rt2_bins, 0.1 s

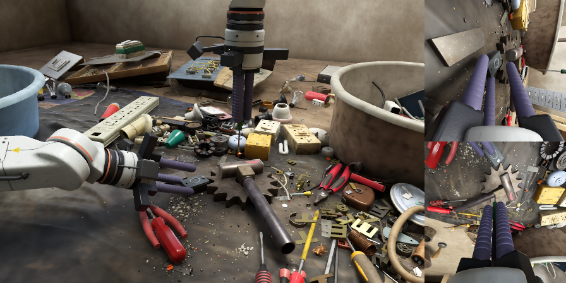R 733 -179 183, 0 -1 -100, 56 83 -1, 10. L 697 -77 32, 70 -55 -44, 35 -27 90, 40. Camera 186 -320 388, 85 31 -42, 35 -94 2

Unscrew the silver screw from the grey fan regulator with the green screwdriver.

0 132 143 124 128 128 129 254 128 127 127 128 128 128 193
